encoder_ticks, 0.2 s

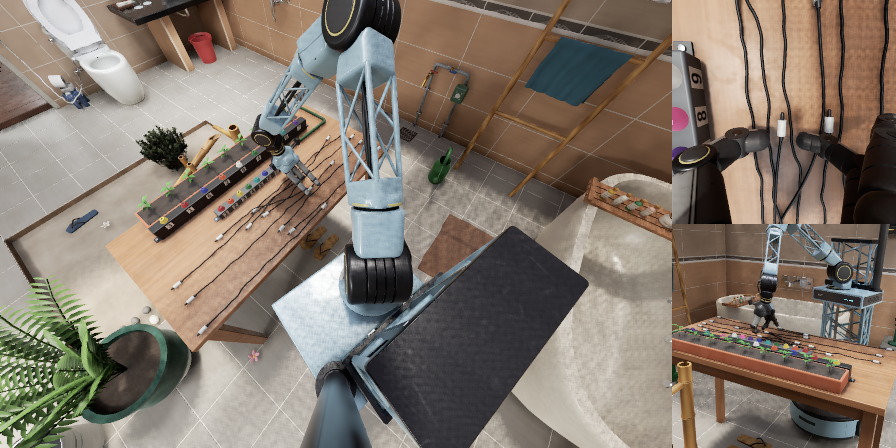R joints 36 47 40 112 -61 50 -145, 654 -114 42, -5 -24 -97, -98 -16 9, 31, tips 0 -29 157, 30 120 161, 0 25 160, -30 120 161. Torso joints 496. Base. Camera -7 163 829, 39 -30 -87, -61 -79 0
2454,2587,2506,3322,1353,2621,395,31,0,-29,157,30,120,161,0,25,160,-30,120,161,496,0,0,2048

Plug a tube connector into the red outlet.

2443,2598,2491,3322,1336,2608,418,25,0,-26,157,30,125,157,0,23,160,-30,125,157,496,0,0,2048
